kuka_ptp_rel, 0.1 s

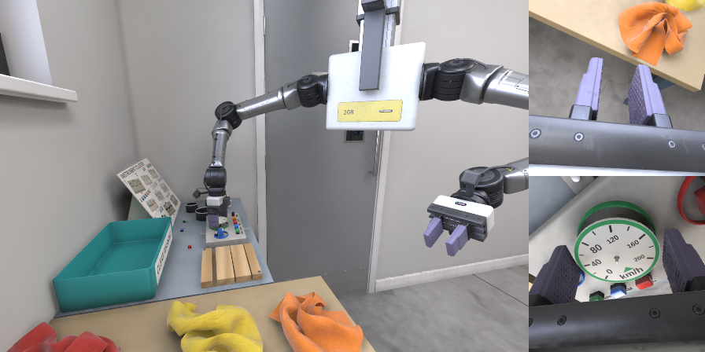R joints 47 74 -95 96 69 -45 -77, 342 -498 910, 0 0 -100, -95 -31 0, 84. L joints 58 59 -101 118 -16 -35 89, 481 205 1055, 75 -43 -50, -50 -87 0, 29. Torso joints 554. Base. Camera 1034 122 1292, -84 -49 -22, -50 87 -1

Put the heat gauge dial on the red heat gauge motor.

R: PTP_REL {A1 0.36, A2 1.00, A3 0.29, A4 1.21, A5 0.12, A6 -0.67, A7 -0.05}
R: GRIP(84.3)
